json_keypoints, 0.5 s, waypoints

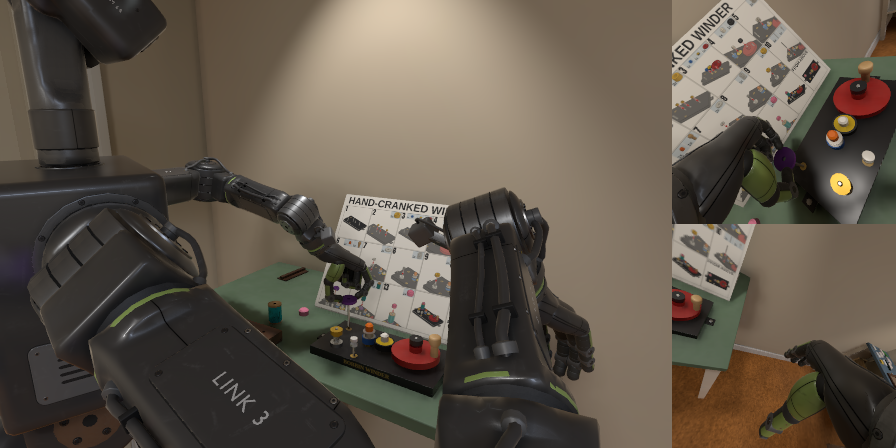R 433 -332 967, -1 0 -100, 100 1 -1, 96, tips 15 -12 123, 21 106 124, 4 106 125, -13 107 122, -28 104 102. L 488 113 880, -3 -5 -100, -99 11 2, 17, tips 17 -24 107, 17 -68 108, 6 -45 64, -10 -43 57, -22 -42 52. Base. Camera 17 -589 1264, 52 82 -24, 85 -53 -1
{"right": {"points": [434.0, -332.0, 1087.4, 375.1, -332.0, 967.9, 491.1, -331.4, 967.0], "thumb": [15.0, -12.1, 123.1], "index": [21.1, 105.7, 124.2], "middle": [4.0, 106.4, 125.3], "ring": [-12.5, 106.7, 121.6], "little": [-28.1, 104.4, 102.2]}, "left": {"points": [491.8, 119.0, 999.3, 469.8, 114.5, 880.0, 506.6, 110.6, 879.1], "thumb": [16.7, -24.2, 106.8], "index": [17.1, -68.1, 107.7], "middle": [6.3, -44.6, 64.1], "ring": [-9.7, -42.8, 57.1], "little": [-21.8, -41.6, 51.8]}, "base": [0.0, 0.0, 0.000]}

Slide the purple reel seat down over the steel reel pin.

{"right": {"points": [433.8, -331.9, 1087.5, 374.9, -332.0, 968.0, 490.9, -331.3, 967.1], "thumb": [14.9, -12.0, 123.1], "index": [21.1, 105.6, 124.3], "ring": [-12.6, 106.7, 121.6], "little": [-28.2, 104.3, 102.2]}, "left": {"points": [489.3, 117.2, 992.6, 473.5, 110.0, 873.3, 495.2, 107.8, 872.6], "thumb": [17.0, -26.2, 105.0], "index": [18.2, -64.2, 106.1], "middle": [6.3, -44.7, 64.1], "ring": [-9.8, -43.0, 56.9], "little": [-21.5, -41.7, 51.7]}, "base": [-0.1, 0.0, 0.000]}
